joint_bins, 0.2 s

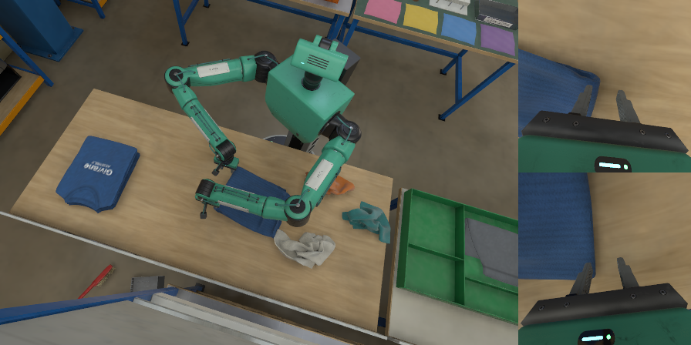R joints 94 29 -105 115 87 -77 59, 477 -67 881, 0 0 -100, 46 -89 0, 44. L joints 92 14 -102 78 94 -78 91, 654 17 883, 1 0 -100, 47 -88 1, 44. Torso joints 596. Base. Camera 786 351 2123, -31 -22 -93, -72 69 8

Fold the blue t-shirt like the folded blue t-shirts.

125 119 129 133 124 127 152 102 128 136 127 145 124 130 128 101 128 128 128 128
